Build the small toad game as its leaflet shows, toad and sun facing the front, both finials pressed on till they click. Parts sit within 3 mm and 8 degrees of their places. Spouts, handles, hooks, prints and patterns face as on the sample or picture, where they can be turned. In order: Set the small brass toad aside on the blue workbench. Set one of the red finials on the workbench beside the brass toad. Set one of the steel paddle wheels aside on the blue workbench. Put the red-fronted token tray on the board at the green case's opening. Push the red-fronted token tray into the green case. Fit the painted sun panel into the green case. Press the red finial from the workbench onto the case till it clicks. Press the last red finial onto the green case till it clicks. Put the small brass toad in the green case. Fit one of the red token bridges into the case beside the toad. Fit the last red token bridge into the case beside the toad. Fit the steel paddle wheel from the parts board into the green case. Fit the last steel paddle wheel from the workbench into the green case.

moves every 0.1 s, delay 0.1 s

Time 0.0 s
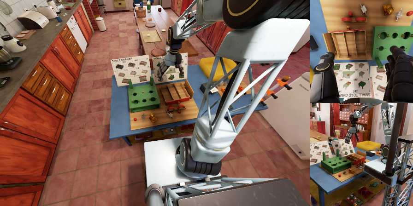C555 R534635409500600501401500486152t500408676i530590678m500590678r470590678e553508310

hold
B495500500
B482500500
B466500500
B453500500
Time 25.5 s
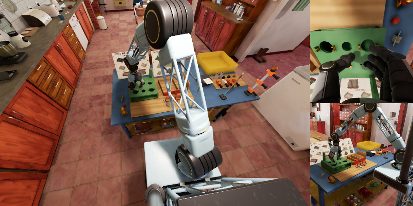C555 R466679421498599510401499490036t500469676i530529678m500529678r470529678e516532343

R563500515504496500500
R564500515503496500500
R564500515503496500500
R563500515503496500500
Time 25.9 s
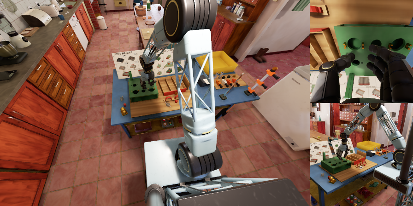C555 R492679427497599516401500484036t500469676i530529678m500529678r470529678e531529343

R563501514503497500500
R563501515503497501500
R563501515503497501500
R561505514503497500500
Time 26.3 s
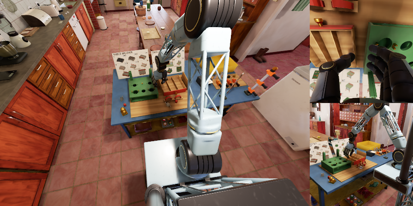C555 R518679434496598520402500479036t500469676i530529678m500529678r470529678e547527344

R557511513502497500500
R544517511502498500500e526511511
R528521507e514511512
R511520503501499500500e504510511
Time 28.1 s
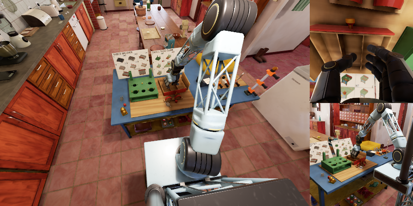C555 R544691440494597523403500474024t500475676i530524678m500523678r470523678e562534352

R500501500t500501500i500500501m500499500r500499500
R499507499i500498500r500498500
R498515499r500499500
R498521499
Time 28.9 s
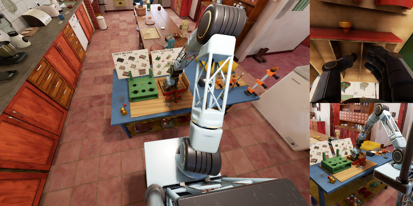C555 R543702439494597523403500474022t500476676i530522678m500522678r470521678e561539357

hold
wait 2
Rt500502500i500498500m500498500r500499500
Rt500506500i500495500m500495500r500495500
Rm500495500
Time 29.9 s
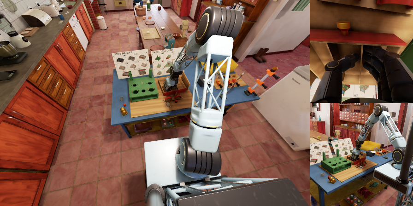C555 R543704440494597523403500474009t500483676i530516678m500516678r470516678e561541359

Rt500506500i500495500m500494500r500495500
R500498500t500503500i500495500m500494500r500495500
R500490500t500502499i500499500m500498499r500499500
R500479500t500509495i500496498m500495497r500497498
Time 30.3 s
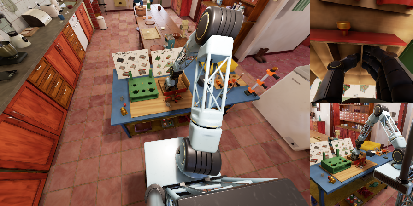C555 R543704440494597523403500474001t500487677i530511679m500511679r470511679e561541359

R500463500501501501500t500518491i500493496m500492495r500493496
R500451500t500523488i500489495m500489495r500490495
R501444500500501500500t500522489i500490496
R500441500500501499500
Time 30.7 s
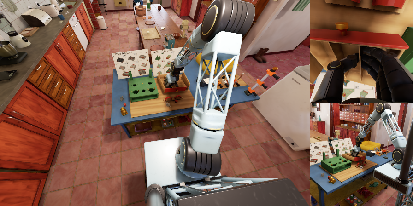C555 R543691440494597524403500475000t500488676i530510677m500510678r470511678e563534351

R500440500
R499440499501501500500m500489495
R497442496501502500500
R492445491
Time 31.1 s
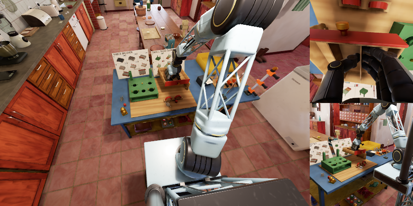C555 R543667439495597525403501476000t500488676i530510678m500510678r470511678e563523337

R481457478500501499500
R473473466500501499500
R466492459501502499500
R465505457
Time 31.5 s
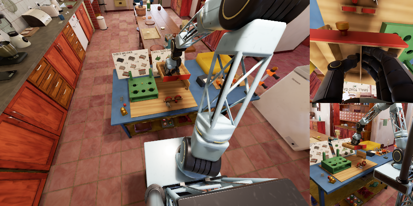C555 R536649431495597525402501478000t500488676i530510678m500510678r470511678e558514322

R464513456501502500500
R465515456
R465515456500502499500
R466515456500502499500
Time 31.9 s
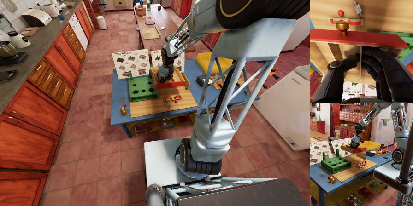C555 R522653413496596527402502481000t500488676i530510678m500510678r470510678e551509312

R465515456
R465515456501501500500
R465515457501502499500
R466515458
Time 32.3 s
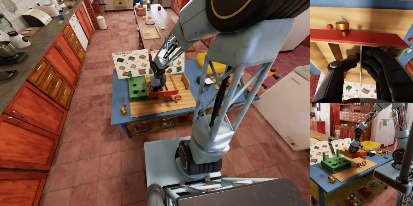C555 R508660395498596527401502483000t500488676i530510678m500510678r470510678e543507306

R466515458500501500500e487499495
R466514457500501500500e492500499
R466516457500502500500e491502504
R466518458501502499500e488505508
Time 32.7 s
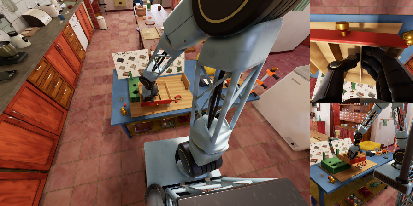C555 R494666378499596528401503485000t500488676i530510678m500510678r470510678e537507304

R469524462e484508517
R473529467501501500500e480512525
R479538475e472517531
R485544483500501501500e463522531
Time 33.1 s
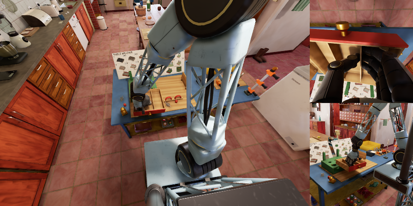C555 R481676362501596529401504487000t500488676i530510678m500510678r470511678e530510310

R491543490e459522525
R497535495500501500500e463519517
R500525498
R501516500
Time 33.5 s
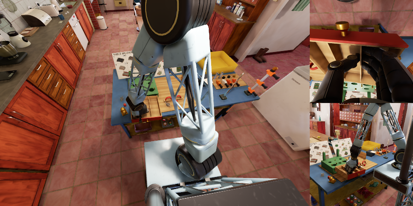C555 R477693357501596528401504488000t500488676i530510678m500510678r470511678e515519321

R501510500
R501506500
R500502500501500500500
hold
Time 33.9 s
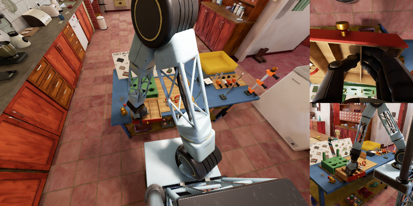C555 R477699357501596528401504488000t500488676i530510678m500510678r470511678e510522324

R500499500
hold
hold
R500500501501501499500
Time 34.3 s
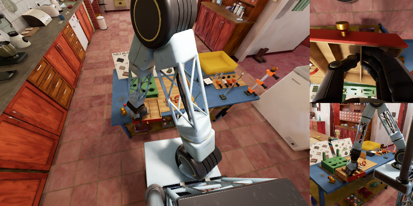C555 R477699357501596529401504489000t500488676i530510678m500510678r470511678e510523324

R500502502500502497500
R499504503500503496500
R499505503500503495500
R500503503
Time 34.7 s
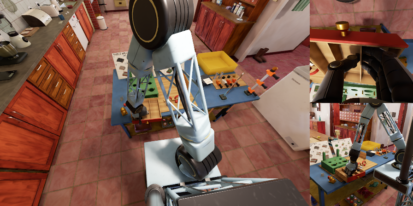C555 R477700358504596529401507491000t500488676i530510678m500510678r470511678e508524325

R499501504
R499499506
R499499506
R499499506
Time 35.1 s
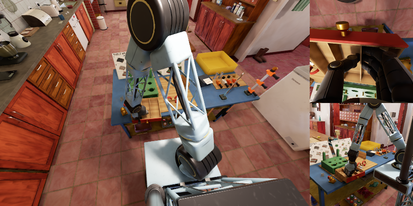C555 R476701359507596529401510493000t500488676i530510678m500510678r470510678e507525327

R499499505
R499499506
R499499506
R499499506
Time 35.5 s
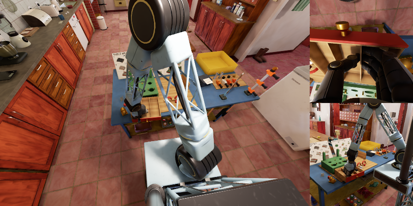C555 R476701362507596529401510492000t500488676i530510678m500510678r470511678e508526328

R498499505
R496499503
R495499502
R496499503500499499500
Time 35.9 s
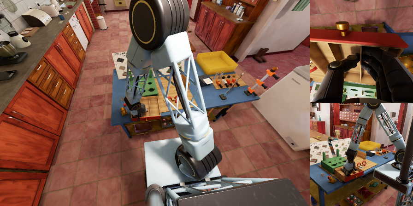C555 R475701364507596529401510493000t500488676i530510678m500510678r470511678e508526329

R499499504500498499500
R501499506500497500500
R502499506
R503499506501498500500
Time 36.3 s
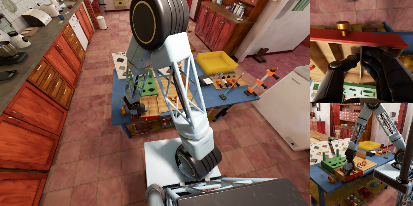C555 R474701365507596528401510490000t500488676i530510678m500510678r470510677e508527330

R503499505501497500500
R503499505
R504499505500498500500
R503499504
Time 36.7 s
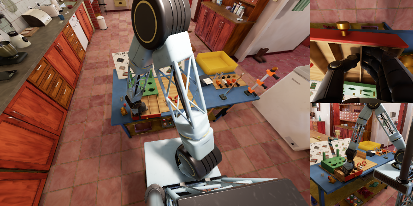C555 R475701368506596529401510487000t500488676i530510678m500510678r470510677e509527331

hold
R500499500
hold
hold
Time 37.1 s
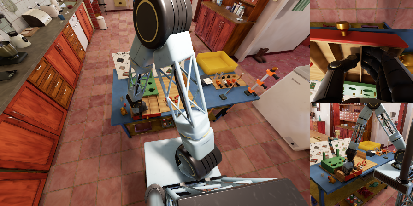C555 R476701369505596529401510486000t500488676i530510678m500510678r470510677e510527331

R500499508501499499500
R499499516501498499500
R498500524500498500500
R497500527
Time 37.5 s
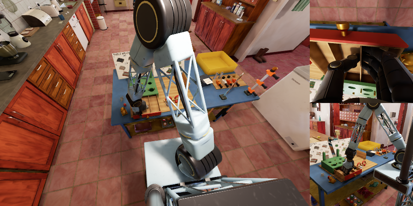C555 R476701372506595529402510485000t500488676i530510678m500510678r470510677e510527332

R496500529500499500500
R495500529
R495500526
R497499521
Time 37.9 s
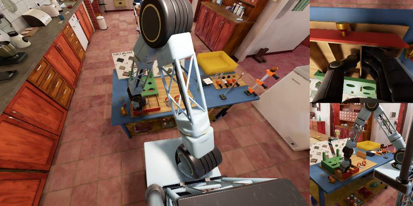C555 R474701383505596529402510483000t500488676i530510678m500510678r470510677e513530338

R498499515
R498499510
R498499506
R499499504
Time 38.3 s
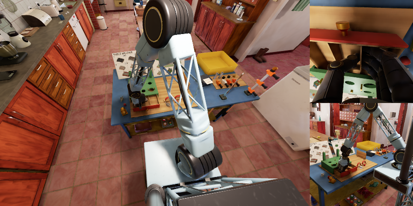C555 R473702390505596529402510483000t500488676i530510678m500510678r470510677e514533342

hold
hold
hold
Rt500516492i500493497m500492497r500492497
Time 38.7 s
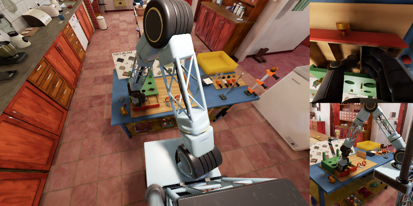C555 R472702391505596529402510483000t500488676i530510678m500510678r470510677e515533342

R500500500t500505498i500497499m500497499r500497499
Rt500499500i500501500m500501500r500501500
hold
Ri500501500m500501500r500501500
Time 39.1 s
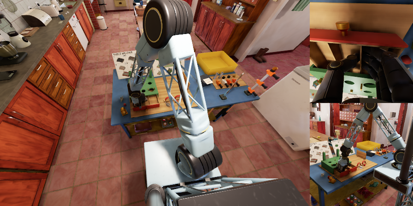C555 R472702391505596529402510483001t500487676i530511678m500511678r470511678e514533342

Rt500500499i500501500m500501500r500501500
Rt500498500i500503500m500503500r500503500
Rt500492500i500507500m500506500r500507500
Rt500489500i500509500m500508500r500509500
Rt500492500i500506500r500506500
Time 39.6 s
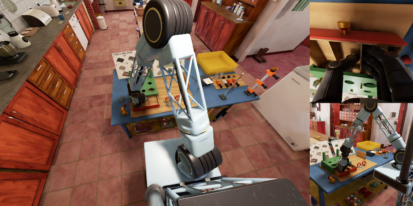C555 R472702391505596529402510483007t500484676i530515678m500514678r470515678e514533342

hold
Ri500501500r500501500
R500498500
R500492500
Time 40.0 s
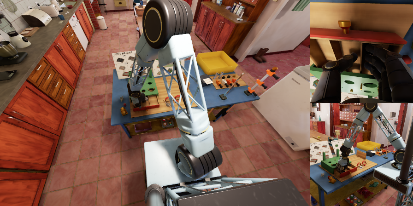C555 R472702391505596529402510483021t500476676i530521678m500521678r470521678e514533342

R500483499
R502472497
R504466492
R510475479
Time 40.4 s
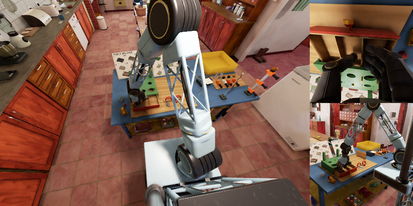C555 R473693391505595530402510483021t500476676i530521678m500521678r470521678e518529339

R515489466e510483478
R518500460e503487478
R519504459e498488478
R520506459
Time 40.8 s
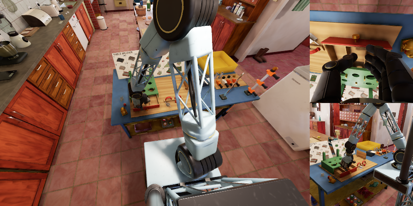C555 R479689377505595530402510483021t500476676i530521678m500521678r470521678e522521329

R518511461
R513522473
R506533487
R502533498
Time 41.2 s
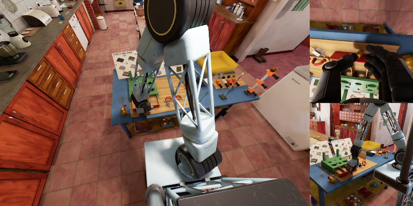C555 R485695364505595530402510483021t500476676i530521678m500521678r470521678e518519324

R500524503
R499509509
R497500517
R495494524
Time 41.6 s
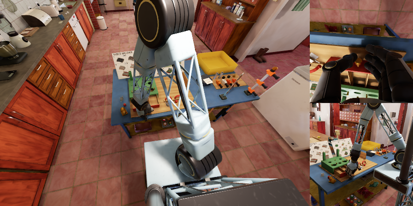C555 R485703366505596529402510483021t500476676i530521678m500521678r470521678e511526331

R495492528
R495493530
R495497531
R494500531
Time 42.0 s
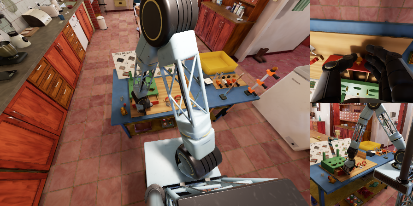C555 R482701377505596529402510483021t500476676i530521678m500521678r470521678e513526333

R494500530
R495500528
R495500526
R496500520r500500501
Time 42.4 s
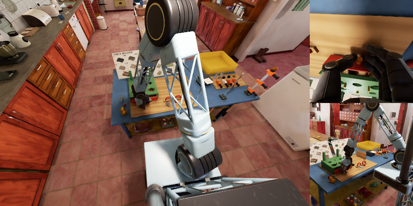C555 R480701389505596529402510483021t500476676i530521678m500521678r470521678e516530339

R497500514
R499499508
R499499506
hold
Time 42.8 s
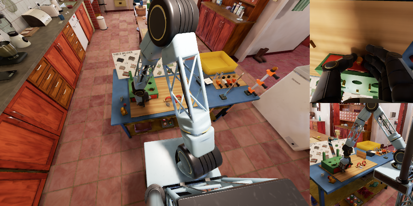C555 R479701394505596529402510483021t500476676i530521678m500521678r470520678e518531342

hold
Rr500502500
hold
R499498501i500501500m500501500r500504500
R499490501t500499500i500502500m500502500r500505500
R500478502
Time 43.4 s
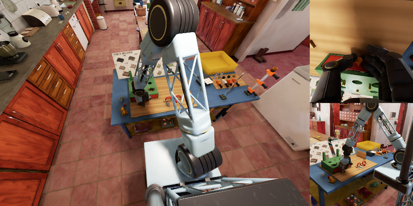C555 R479701394505596529402510483021t500476676i530521678m500521678r470520678e518532342

R502462503i500501500e529481487
R508452506499501501500r500503501e537476481
R521452515498501501500e534475475
R535460522497500501500r500499500e527479474
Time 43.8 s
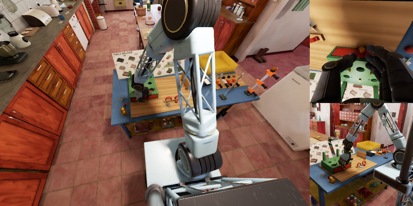C555 R481685396504596528402509483024t500476676i530522678m500523678r470525678e528525337

R546475528496500501500r500498500e522487484
R553487533495500502500r500497500e520494496
R557496536495500502500e518501505
R557499536495499502500e518504510
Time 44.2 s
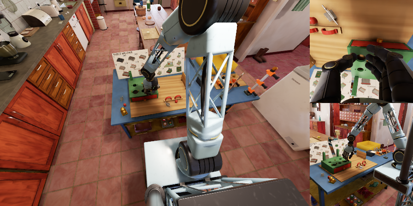C555 R500676408503597523402507483024t500476676i530522678m500523678r470523679e538519331

R557500535495499502500e517507513
R557499536495500502500e516508516
R556500535495500502500e521511519
R554500535495499502500
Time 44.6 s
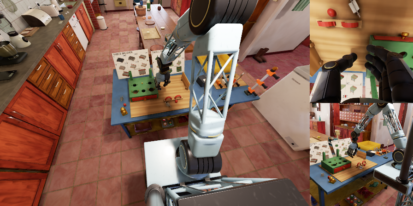C555 R524676423500599516402502482024t500476676i530522678m500523678r470522679e545522336

R555500535495499502500
R556500536495500501500
R557500536495500501500
R556500536496499502500
